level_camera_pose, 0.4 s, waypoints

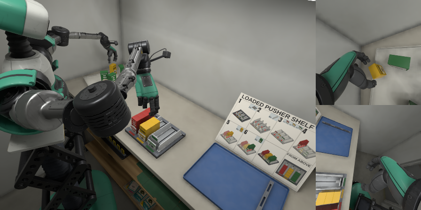R -5 438 573, -2 99 16, 35 16 -92, 51, tips 15 14 124, 24 80 126, 6 80 125, -10 40 66, -22 39 60. L -343 641 1441, -8 99 -14, -36 -16 -92, 63, tips 15 -8 124, 24 -86 125, 7 -86 125, -10 -40 66, -22 -39 60. Base. Camera 772, 4 60 80, 100 -6 0
R499610393498599516535516408051t500500500i500500500m500500500r500500500l500500500 L414660610492599486464484408063t500500500i500500500m500500500r500500500l500500500 B500500500

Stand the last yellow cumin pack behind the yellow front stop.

Ri500501500m500501500l500500499 L415671610493599486464485408064r500500499l501500500
